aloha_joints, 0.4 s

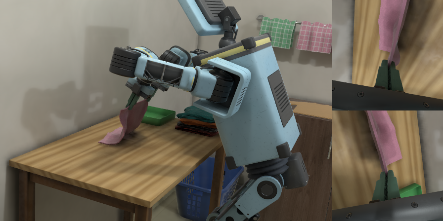R joints 112 31 -83 121 66 -88 -1, 472 -61 975, 40 14 -91, 92 -1 40, 3. L joints 129 32 -101 123 -107 87 3, 470 122 974, 40 11 -91, -91 0 -41, 3. Torso joints 416. Base. Camera -375 1755 1461, 37 -89 -26, -91 -40 8
[2.252, 0.557, -1.770, 2.146, -1.860, 1.518, 0.060, 0.03, 1.952, 0.533, -1.449, 2.119, 1.151, -1.531, -0.019, 0.02, 0.416, 0.000, 0.000, 0.000]

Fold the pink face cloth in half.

[2.217, 0.556, -1.792, 2.249, -1.915, 1.536, 0.174, 0.01, 1.912, 0.535, -1.480, 2.225, 1.090, -1.556, 0.079, 0.02, 0.416, 0.000, 0.000, 0.000]
